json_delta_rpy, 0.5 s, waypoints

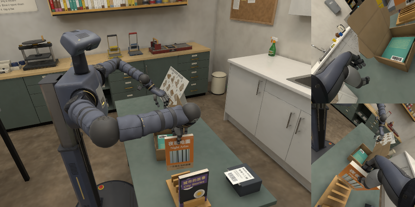R 483 -306 1084, 0 -1 -100, -16 99 -1, 10, tips 17 33 124, 21 59 126, 4 57 125, -12 54 121, -27 53 108. L 472 217 978, 14 -10 -98, -81 56 -18, 36, tips 15 -22 124, 21 -72 125, 4 -72 125, -13 -73 122, -27 -75 109. Base. Camera 348 -1027 1664, 6 88 -47, 99 -10 -6

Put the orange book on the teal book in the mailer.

{"right": {"position": {"x": -19.9, "y": 65.7, "z": -1.6}, "rotation": {"roll": 0.4, "pitch": -0.1, "yaw": -5.1}, "grip": 0.00, "thumb": {"thumb_x": 1.4, "thumb_y": 30.7, "thumb_z": -13.3}, "index": {"index_x": -1.3, "index_y": -18.3, "index_z": -7.5}, "middle": {"middle_x": 0.6, "middle_y": -9.3, "middle_z": -4.4}, "ring": {"ring_x": 0.3, "ring_y": -3.8, "ring_z": -1.6}, "little": {"little_x": 0.0, "little_y": -0.3, "little_z": -0.1}}, "left": {"position": {"x": -0.4, "y": 0.4, "z": 0.1}, "thumb": {"thumb_x": 0.1, "thumb_y": 0.2, "thumb_z": 0.0}, "index": {"index_x": 0.0, "index_y": -0.1, "index_z": 0.0}, "middle": {"middle_x": 0.0, "middle_y": 0.5, "middle_z": -0.1}, "ring": {"ring_x": 0.0, "ring_y": -0.1, "ring_z": 0.0}, "little": {"little_x": -0.3, "little_y": 0.4, "little_z": 0.0}}}
